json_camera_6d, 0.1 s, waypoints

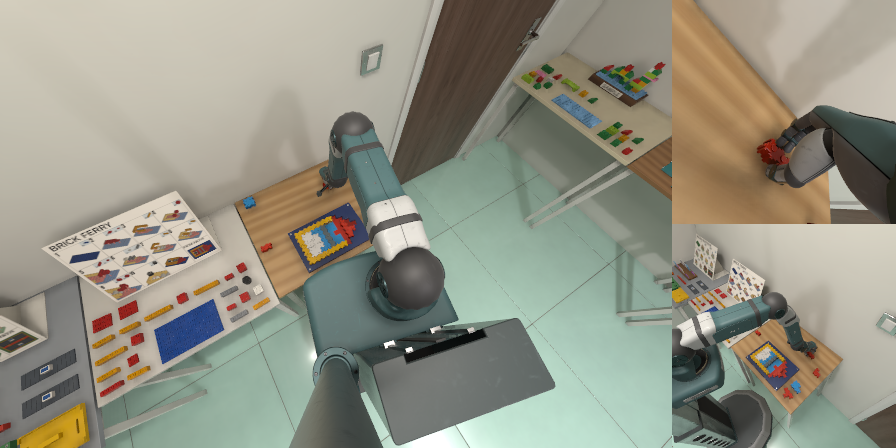R -36 -190 1158, 11 34 94, -44 -82 35, 32, tips 15 24 124, 21 70 126, 4 70 126. Base. Camera 994, 0 -42 -91
{"arm": {"position": [-0.036, -0.190, 1.158], "rotation": [-0.889, 0.454, -0.057, -0.444, -0.825, 0.350], "gripper": 0.032, "thumb": [0.015, 0.024, 0.124], "index": [0.021, 0.070, 0.126], "middle": [0.004, 0.070, 0.126]}, "base": [0.000, 0.000, 0.000]}

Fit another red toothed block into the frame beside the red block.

{"arm": {"position": [-0.036, -0.191, 1.158], "rotation": [-0.888, 0.457, -0.053, -0.445, -0.824, 0.349], "gripper": 0.022, "thumb": [0.015, 0.027, 0.124], "index": [0.021, 0.066, 0.126], "middle": [0.004, 0.066, 0.126]}, "base": [0.000, 0.000, 0.000]}
